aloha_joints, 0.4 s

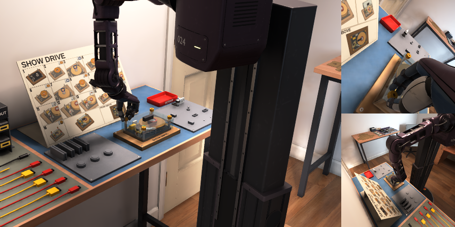R joints 29 83 -113 97 -113 47 17, 27 -468 76, 0 0 -100, -97 -25 0, 10, tips 12 26 105, 20 48 105, 6 49 105, -8 34 54, -18 33 49. Torso joints 915. Base. Camera 719 799 754, -52 -75 -41, -83 55 6
[0.506, 1.442, -1.971, 1.695, -1.972, 0.824, 0.288, 0.12, 0.012, 0.026, 0.105, 0.020, 0.048, 0.105, 0.006, 0.049, 0.105, -0.008, 0.034, 0.054, -0.018, 0.033, 0.049, 0.915, 0.000, 0.000, 0.000]

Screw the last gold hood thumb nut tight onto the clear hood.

[0.368, 1.443, -1.864, 1.355, -0.814, 0.767, -0.019, 0.00, 0.014, 0.033, 0.103, 0.019, 0.044, 0.104, 0.005, 0.046, 0.104, -0.008, 0.034, 0.051, -0.018, 0.033, 0.046, 0.915, 0.000, 0.000, 0.000]
